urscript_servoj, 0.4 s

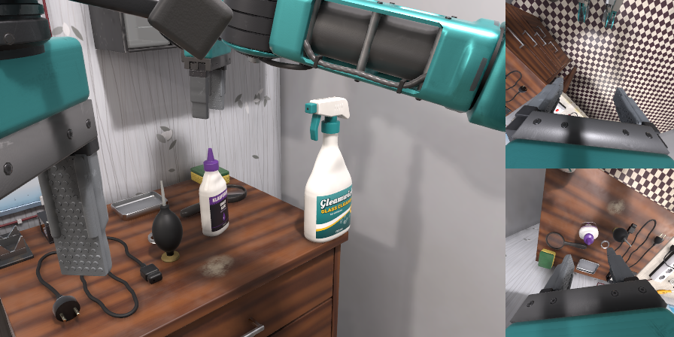R joints 104 17 86 53 83 96 121, 454 -604 255, 7 -1 -100, 20 98 1, 62. L joints 112 14 -89 89 112 -96 77, 410 -3 292, 0 0 -100, 0 100 0, 94. Torso joints 159. Camera 282 149 426, 12 -93 -36, -99 -11 -4
servoj([1.8200, 0.2977, 1.5005, 0.9197, 1.4442, 1.6774, 2.1143]) # right
rq_move(87) # right
servoj([1.9582, 0.2377, -1.5489, 1.5620, 1.9473, -1.6829, 1.3508]) # left
rq_move(0) # left
set_torso([0.159])

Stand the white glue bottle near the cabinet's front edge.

servoj([1.7390, 0.2759, 1.5543, 0.9883, 1.4913, 1.5925, 2.0956]) # right
